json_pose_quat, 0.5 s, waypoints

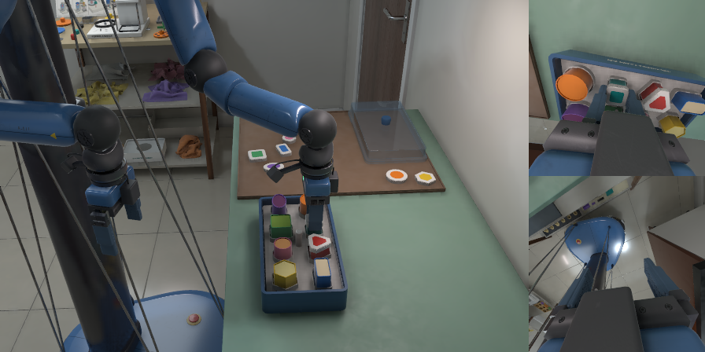R 150 -221 166, 0 0 -100, 0 -100 0, 94. L 489 -10 84, 0 0 -100, 26 -97 0, 36. Base. Camera 607 -883 793, -21 80 -56, 97 23 -3
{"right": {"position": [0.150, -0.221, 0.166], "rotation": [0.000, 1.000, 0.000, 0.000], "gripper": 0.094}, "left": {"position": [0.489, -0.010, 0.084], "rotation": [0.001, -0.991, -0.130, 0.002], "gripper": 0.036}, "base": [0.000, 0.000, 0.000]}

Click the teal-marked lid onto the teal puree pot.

{"left": {"position": [0.489, -0.010, 0.080], "gripper": 0.046}}
